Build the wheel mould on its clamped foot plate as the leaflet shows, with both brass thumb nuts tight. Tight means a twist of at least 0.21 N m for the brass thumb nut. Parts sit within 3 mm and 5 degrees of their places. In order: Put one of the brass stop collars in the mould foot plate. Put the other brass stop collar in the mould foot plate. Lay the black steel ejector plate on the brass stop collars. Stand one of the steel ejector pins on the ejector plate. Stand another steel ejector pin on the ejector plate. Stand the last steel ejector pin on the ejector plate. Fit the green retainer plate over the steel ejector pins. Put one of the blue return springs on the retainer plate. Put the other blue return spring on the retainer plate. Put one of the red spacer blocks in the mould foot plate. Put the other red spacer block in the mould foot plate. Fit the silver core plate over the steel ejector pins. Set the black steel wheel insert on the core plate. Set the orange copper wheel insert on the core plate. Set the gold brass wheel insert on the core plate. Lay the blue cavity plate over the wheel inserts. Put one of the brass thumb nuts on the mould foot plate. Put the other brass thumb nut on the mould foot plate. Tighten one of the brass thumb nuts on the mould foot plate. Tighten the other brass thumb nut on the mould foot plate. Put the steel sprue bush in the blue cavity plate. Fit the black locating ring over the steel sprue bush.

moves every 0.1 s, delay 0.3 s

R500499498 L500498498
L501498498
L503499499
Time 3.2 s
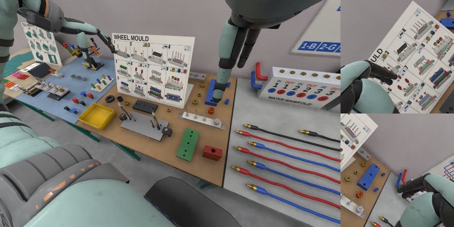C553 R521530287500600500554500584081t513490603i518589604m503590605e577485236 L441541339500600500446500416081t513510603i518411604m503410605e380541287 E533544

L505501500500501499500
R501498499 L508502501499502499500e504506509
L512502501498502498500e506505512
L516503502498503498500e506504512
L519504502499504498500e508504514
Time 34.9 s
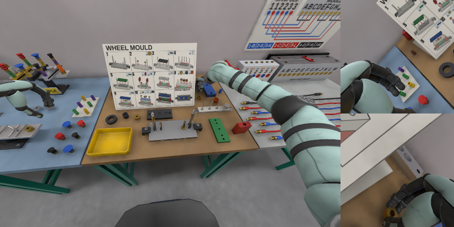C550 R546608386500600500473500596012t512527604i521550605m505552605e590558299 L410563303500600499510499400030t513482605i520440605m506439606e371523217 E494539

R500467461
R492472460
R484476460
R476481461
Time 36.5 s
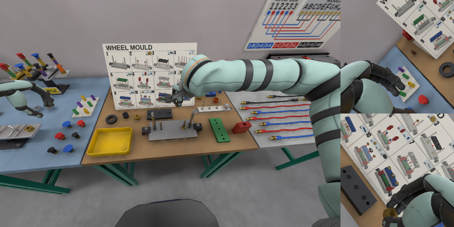C550 R507580327500600501473500596011t513527604i520550605m505551605e589534300 L410562303500600499510499400030t513482605i520440605m506439606e371523218 E494539

R491518491
R498511496
hold
hold
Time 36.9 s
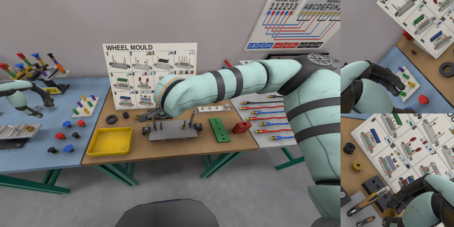C550 R494586317501600500473500596011t513527604i520550605m505551605e575535305 L410562303500600500510500400030t513482605i520440605m506439606e372523218 E494539

hold
hold
hold
hold
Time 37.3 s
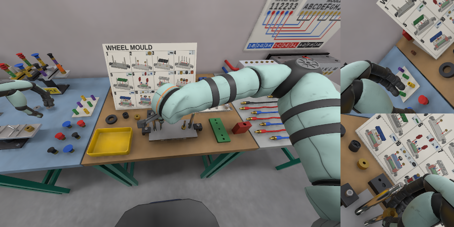C550 R493589316500600500473500596011t513527604i520550605m505551605e573537305 L410562303500600500510500400030t513482605i520440605m506439606e371523217 E494539

R502498500
hold
hold
R501499499
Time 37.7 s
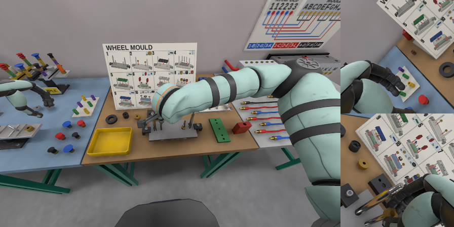C550 R493589316500600500473500596011t513527604i520550605m505551605e574537305 L410562303500600500510499400030t513482605i520440605m506439606e371523218 E494539

hold
R501500498500501501500
R500503498500501502500
R500506498500500502500
R501507498
R501509499
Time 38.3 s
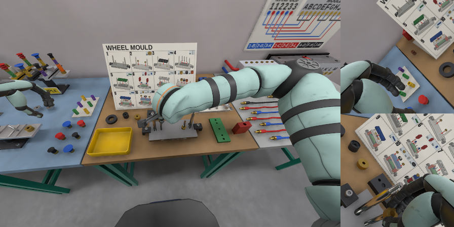C550 R493590316500600500474500596011t513527604i520550605m505551605e574537305 L410562303500600500510500400030t513482605i520440605m506439606e371523218 E494539

R501513499
R501517499
R501519499
R501518499
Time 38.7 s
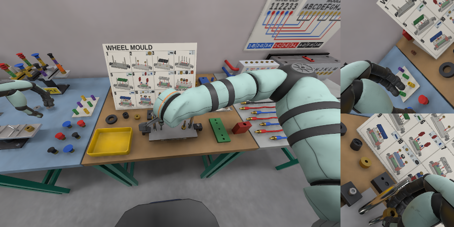C550 R493594316498600500474499596011t513527604i520550605m505551605e574541305 L410562303500600500510500400030t513482605i520440605m506439606e371523218 E494539

R501514499
R501511498
R501508499
R501505499
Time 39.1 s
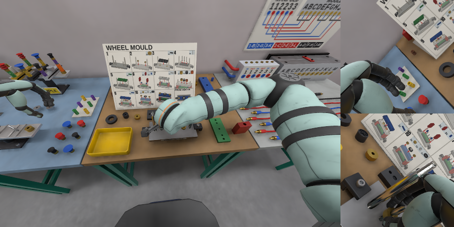C550 R493602316498600500474499596011t513527604i520550605m505551605e573546306 L410562303500600500510500400030t513482605i520440605m506439606e371523218 E494539

hold
hold
hold
Rt500508498i499495499m500496499
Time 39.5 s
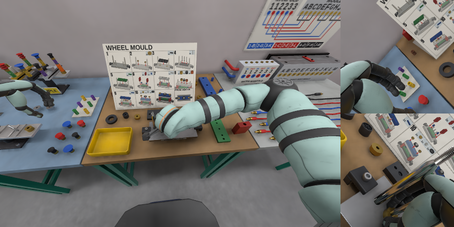C550 R493606316498600500474499596011t513527604i520550605m505551605e573549306 L410562303500600500510500400030t513482605i520440605m506439606e371523218 E494539

Rt500501500i500500501m500500501
Rt500499500i500501500m500501500
Rt500499500i500502500m500502500
Rt500498499i500502499m500502499
Rt500497500i500503500m500503500
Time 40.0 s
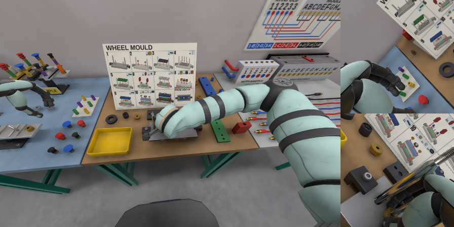C550 R493606316498600500474499596013t512526604i520551606m505552606e573549306 L410562303500600500510500400030t513482605i520440605m506439606e371523218 E494539

Rt500492500i500510500m500508500
Ri500512499m500509500
Rt500493500i499511499m500508500
Rt501495500i500505499m500505500
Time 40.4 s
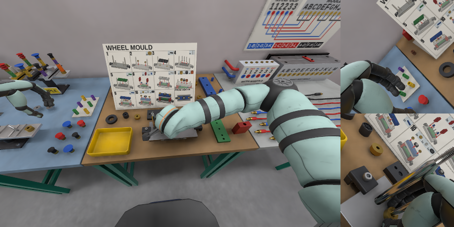C550 R493606316498600500474499596017t512523604i520552605m505555605e573550306 L410562303500600500510500400030t513482605i520440605m506439606e371523218 E494539

R501490499i500499500
R501475499500501500500t500501500i500500501
R501461499500502500500t500500501i500501501m500502500
R501452500500503500500t500494501i500508501m500507501
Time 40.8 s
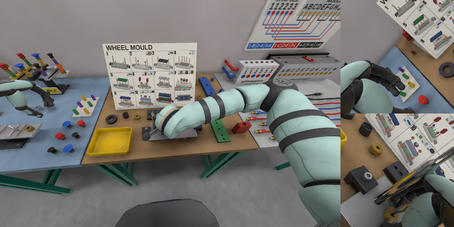C550 R493606316498600500474500596035t513516604i520563604m505563605e573549306 L410562303500600499510499400030t513482605i520440605m506439606e371523218 E494539

R500447502500503500500t500485500i500514500m500513500
R499447505500503499500t500484500i500515500m500514500
R498453510500503499500
R497463516500503500500
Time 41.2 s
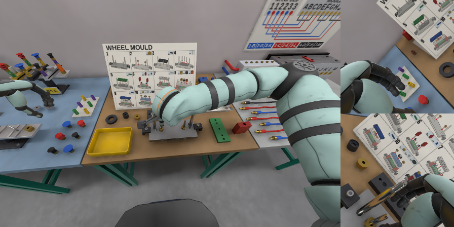C550 R493588316498600500477499597041t513513605i520567606m505568606e573538305 L410562303500600500510500400030t513482605i520440605m506439606e371523218 E494539

R497480522500503500500
R496500527500502500500
R495517530500502500500
R495532530500503500500
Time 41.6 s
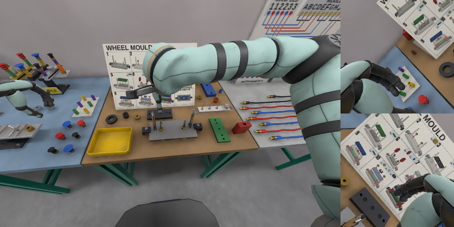C550 R491570322498600500482500598068t513499605i520579606m505579605e572525303 L410562303500600500510500400030t513482605i520440605m506439606e371523218 E494539

R495542525501504500500
R497547518501504500500
R499544510501503500500
R500537504501502500500
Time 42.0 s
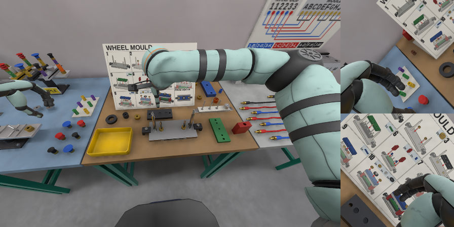C550 R489580335499600499486501599068t513499605i520580606m505580605e568532305 L410562303500600500510499400030t513482605i520440605m506439606e371523218 E494539

R501525500
hold
R501501499
hold
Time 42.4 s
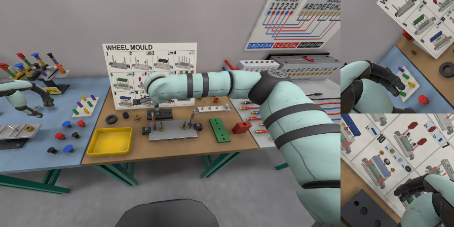C550 R488598340500600499490501599068t513499605i520580606m505580605e565544307 L410562303500600500510500400030t513482605i520440605m506439606e371523217 E494539

R501499499
R501506499
R501518499501501500500
R501523499
R500520499
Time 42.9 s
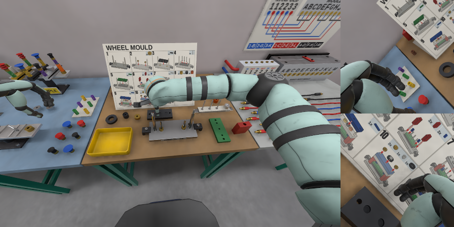C550 R488600340500600500490500599068t513499605i520580606m505580605e565546307 L410562303500600500510500400030t513482605i520440605m506439606e371523217 E494539

R500513498
R501505498
hold
hold
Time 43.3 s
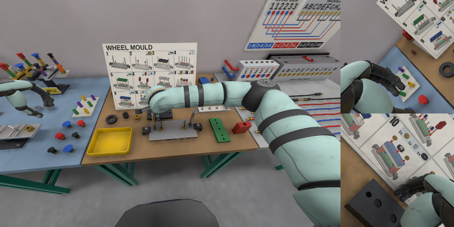C550 R488609340500600500491500600068t513499605i520580606m505580605e564552307 L410562303500600499510499400030t513482605i520440605m506439606e371523217 E494539

Rt500503500i500496500m500495500
hold
Rt500503500m500495500
Rt500503500i500496500m500495501
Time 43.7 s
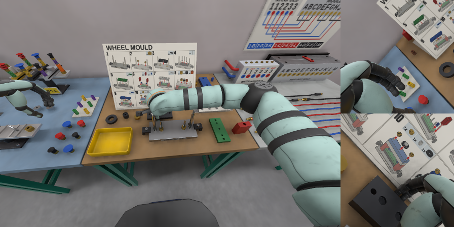C550 R488610339500600501491499600068t513499605i520580606m505580605e564553307 L410562303500600500510500400030t513482605i520440605m506439606e371523218 E494539

Rt500503500i500496500m500495501
Rm500495500
Rt500503500i500496500m500495500
Rt500503500i500501500m500500499
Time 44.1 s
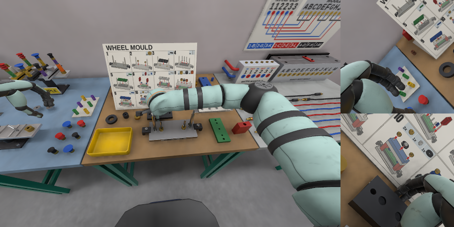C550 R488610340500600501491499600058t513503605i520574606m505574606e564552307 L410562303500600500510500400030t513482605i520440605m506439606e371523218 E494539

hold
Rt500503500
hold
Rt500503500i500501500
hold
Rt500504500
Rt500507500i500497500m500496500
Rt501524496i499488499m500488498
Rt503538489i499480498m500480496
Rt504541487i498479498m500479495
R501490500t504543485i498477497m499476494
R502475499m499476494
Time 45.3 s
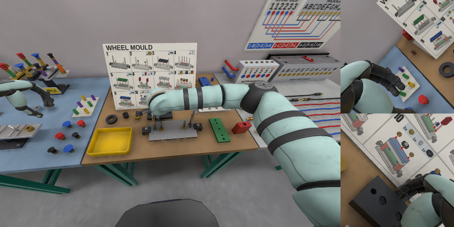C550 R488610339500600500491500600051t513509605i520573605m505573605e564553307 L410562303500600500510500400030t513482605i520440605m506439606e371523218 E494539

R502458497i499477496
R504448494
R506442490
R509443487
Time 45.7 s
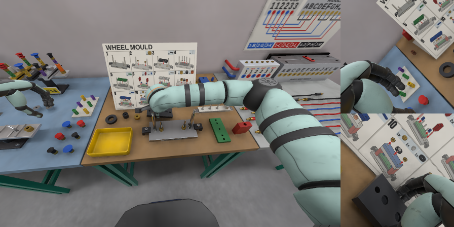C550 R488604339500600500491500600049t513510605i519572606m505572605e564550306 L410562303500600499510499400030t513482605i520440605m506439606e371522217 E494539

R512447483
R516452478
R519460473
R521470470
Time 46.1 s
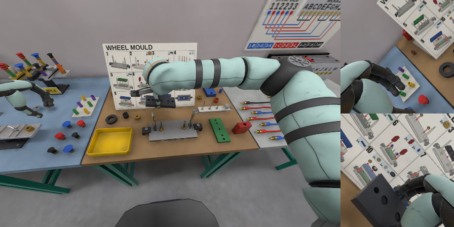C550 R491581335499600501491499600049t513510605i520572605m505572605e568536306 L410562303500600500510500400030t513482605i520440605m506439606e371523217 E494539

R520485472
R517503477
R513520483
R508535488e503523506
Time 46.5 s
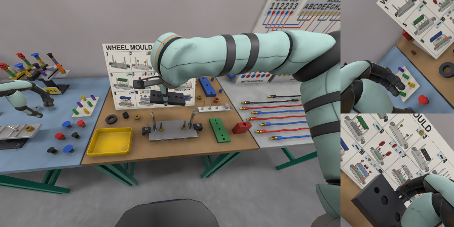C550 R500568322499600501491499600049t513510605i520572605m505572605e578521300 L410562303500600500510500400030t513482605i520440605m506439606e371523217 E494539

R505539493e501529508
R503533496e499524506
R502520497e498514503
R501506497
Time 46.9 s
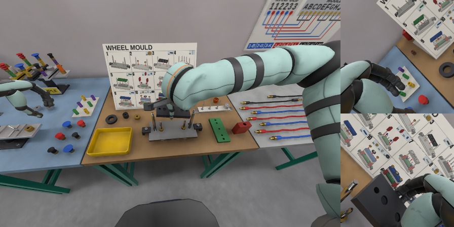C550 R503582317499600501491499600049t513510605i520572605m505572605e580529302 L410562303500600499510499400030t513482605i520440605m506439606e371522217 E494539

hold
R501496499
hold
R501496499500500497500
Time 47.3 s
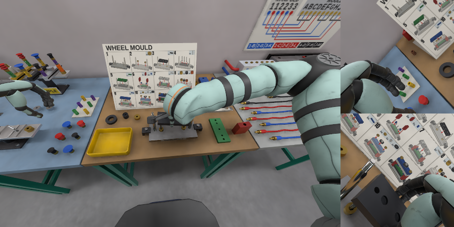C550 R504589316500600500491500600049t513510605i520572605m505572605e580533303 L410563303500600500510500400030t513482605i520440605m506439606e371523217 E494539

R500495499501500492500
R498495499501499489500
R498495498501499489500
R499495498501499492500
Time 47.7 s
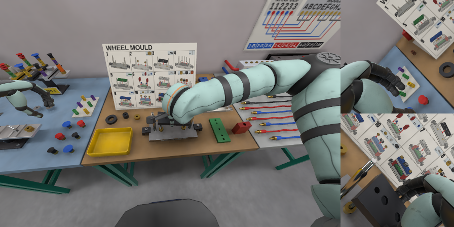C550 R504589317505600501491500600049t513510605i520572605m505572605e577531303 L410563303500600499510499400030t513482605i520440605m506439606e371523217 E494539

R500496498500500496500
hold
hold
R501496499
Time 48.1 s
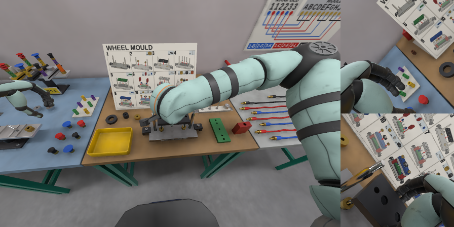C550 R503588317517599501490500599049t514510605i520572605m505572605e571528304 L410563303500600499510499400030t513482605i520440605m506439606e372523217 E494539

R501498499
R501502498499499499500
R501505498
R501505498
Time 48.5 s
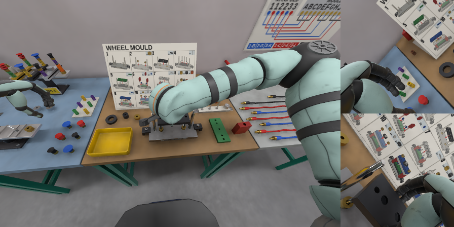C550 R503588317517599501490501599049t514510605i520572605m505572605e571528304 L410563303500600499510499400030t513482605i520440605m506439606e371523217 E494539

R501505498
R501506499500500500500
R501509499
R501514499
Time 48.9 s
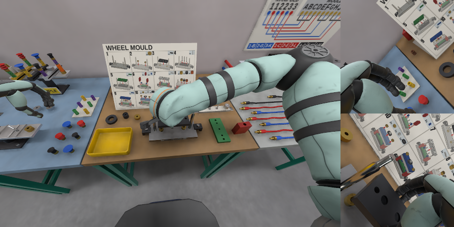C550 R503592316518598500489502599049t514510605i520572605m505572605e571530304 L410563303500600499510499400030t513482605i520440605m506439606e371523217 E494539

R501516498
R501512499
R501508499
R501505498t502543484m500477493
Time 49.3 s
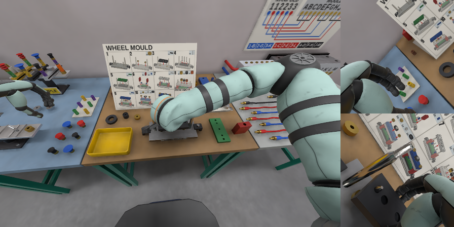C550 R504598317518598500489502599049t514510605i520572605m505572605e570534305 L410563303500600500510499400030t513482605i520440605m506439606e371523217 E494539

R501502498
hold
hold
R501499499t501536490i498482498m499481495
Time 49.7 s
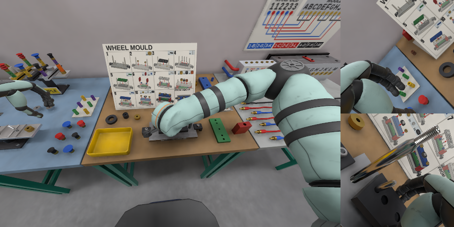C550 R503604316518598500489502599049t514510605i521572605m506572605e569538306 L410563303500600499510499400030t513482605i520440605m506439606e371523217 E494539

Rt500514498i499493500m500492499
Rt500499500i500501500m500501500
Rt500499500i500501500m500501500
Rt500499500i500502500m500502500
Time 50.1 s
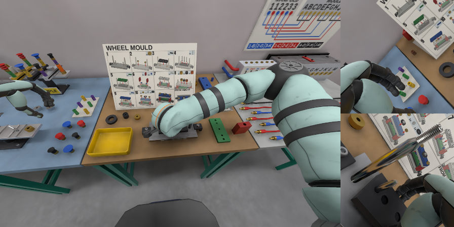C550 R503604317518598500489502599050t514510605i520572605m506572605e569538306 L410563303500600500510500400030t513482605i520440605m506439606e371523217 E494539

Rt500499500i500502500m500502500
Rt500496499i500505500m500505500
Rt500489499i500509500m500509500
Rt499492500i500507500m500506500
Rt499496500i500502500m499502500
